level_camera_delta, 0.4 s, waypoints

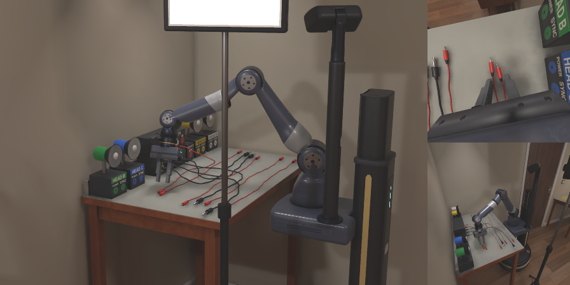R -190 713 2253, -13 93 -35, -94 0 33, 28. Base. Camera 1563, 0 25 97, 100 0 0

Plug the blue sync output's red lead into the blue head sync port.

R498504500500501500491 B500500500
